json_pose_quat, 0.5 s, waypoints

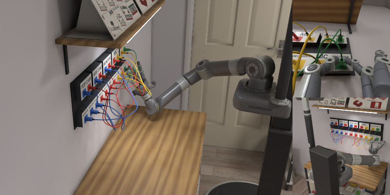R 802 15 1095, 56 3 83, 13 -99 -5, 12, tips 0 -18 174, 30 107 171, 0 18 177, -30 95 177. Base. Camera -7 1846 1852, 32 -85 -42, -93 -36 1
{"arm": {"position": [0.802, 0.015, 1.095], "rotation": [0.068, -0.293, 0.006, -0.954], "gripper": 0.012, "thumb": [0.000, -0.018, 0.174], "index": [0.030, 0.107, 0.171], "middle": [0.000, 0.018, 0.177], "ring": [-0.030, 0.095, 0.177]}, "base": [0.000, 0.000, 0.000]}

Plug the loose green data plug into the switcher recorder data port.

{"arm": {"position": [0.812, 0.016, 1.094], "rotation": [0.068, -0.298, 0.007, -0.952], "gripper": 0.001, "thumb": [0.000, 0.011, 0.159], "middle": [0.000, -0.028, 0.149]}}
